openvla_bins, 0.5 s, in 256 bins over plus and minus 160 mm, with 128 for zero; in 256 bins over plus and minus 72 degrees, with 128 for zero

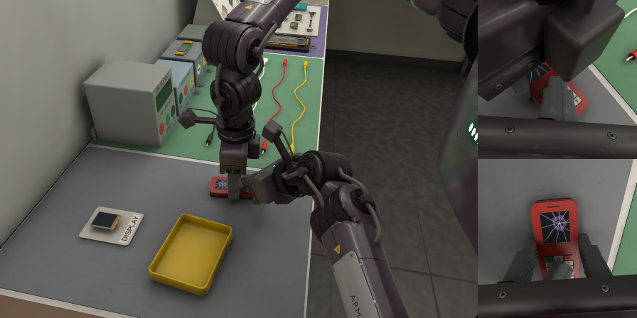R -8 48 753, -1 76 65, 7 -64 76, 47. L 19 42 745, -52 9 85, 75 -42 51, 0. Base. Camera 544, 1 -76 -65

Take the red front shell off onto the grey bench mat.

128 125 125 128 128 128 86 128 128 128 128 128 128 1 128 128 128
